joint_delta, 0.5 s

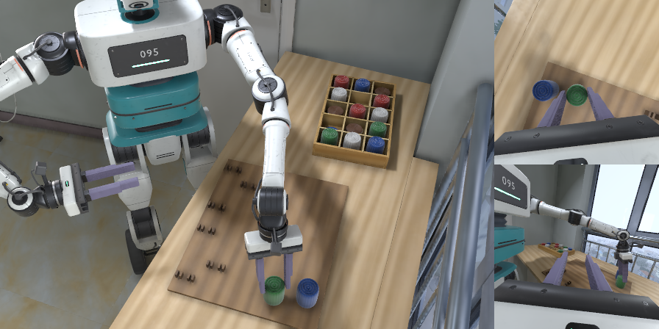R joints 66 69 -90 103 -1 58 -114, 398 -114 1040, -3 100 0, 100 3 0, 44. L joints 85 8 -104 31 -84 63 17, 703 163 857, 26 -3 -97, -12 -99 0, 53. Torso joints 376. Base. Camera 1249 -84 1935, -65 21 -73, 31 95 0

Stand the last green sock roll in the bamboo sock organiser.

L537518504539502530518497 B500500500
